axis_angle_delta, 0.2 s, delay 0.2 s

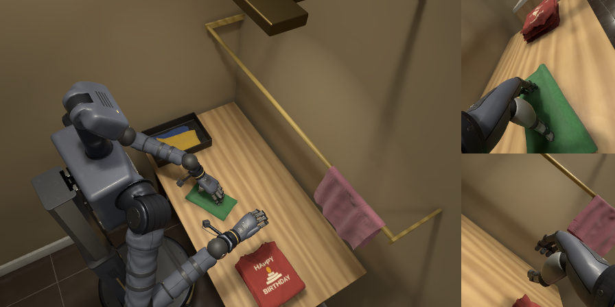R 426 -334 1022, 64 3 -77, 77 4 64, 46, tips 15 17 124, 21 77 125, 4 77 125, -13 77 121, -28 79 109. L 407 -47 816, 1 -2 -100, -35 94 -2, 96, tips 15 11 123, 21 -105 125, 4 -104 125, -13 -105 122, -28 -103 103. Base. Camera -45 -696 2248, 39 44 -81, 79 -61 4

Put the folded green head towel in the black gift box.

right position: 0.0 0.0 0.0; gripper: 4.6; thumb: 0.0 0.0 0.0; index: 0.0 0.0 0.0; middle: 0.0 0.0 0.0; ring: 0.0 0.0 0.0; little: 0.0 0.0 0.0
left position: 0.1 3.6 -0.4; rotation: 0.00 0.00 1.00 13.2; thumb: 0.1 0.0 0.0; index: 0.0 -0.1 0.0; middle: 0.0 0.1 0.0; ring: 0.0 0.0 0.0; little: 0.0 0.0 0.0
base: 0.0 0.0 0.0
